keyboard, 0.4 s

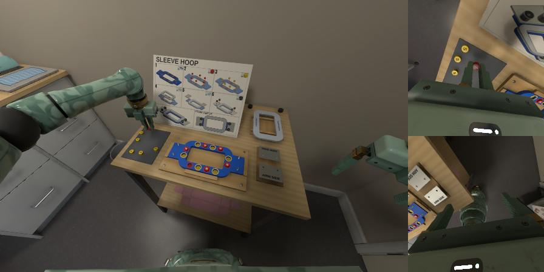R 387 316 129, 0 100 0, 81 0 -58, 110. L -243 425 431, 0 100 0, 100 0 1, 14. Base. Head -1 48. Camera 473, 0 75 66, 100 0 0

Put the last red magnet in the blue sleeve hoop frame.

L> d56 r17 s52 x4
